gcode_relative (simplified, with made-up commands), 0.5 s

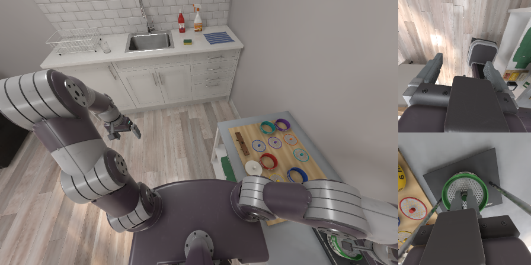R -113 -638 73, 0 -21 -98, -100 0 0, 14. L 388 330 232, 0 0 -100, 0 -100 0, 94. Base. Camera 10 -6 802, 55 -3 -83, -6 -100 0

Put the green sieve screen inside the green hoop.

T1 G91 G1 X-0.1 Y0.2 Z-5.1 A0.0 B0.0 C0.0 S28.7
